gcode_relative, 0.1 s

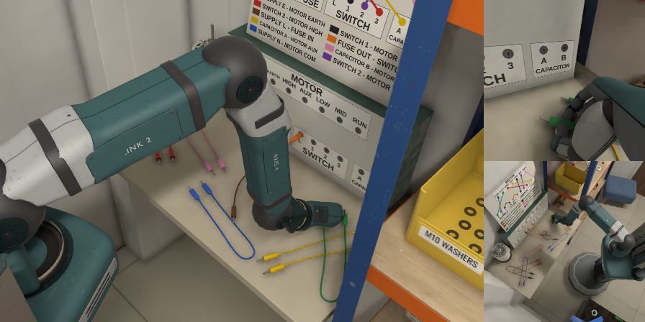R 534 -364 804, 57 11 -81, 20 -98 0, 0, tips 18 35 106, 19 56 107, 6 43 67. Base. Camera -258 -393 1717, 69 19 -70, 27 -96 1

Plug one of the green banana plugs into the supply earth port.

G91 G1 X0.1 Y-0.1 Z4.8
M100 (thumb) -0.2 -2.5 1.0
M100 (index) -0.5 1.9 1.0
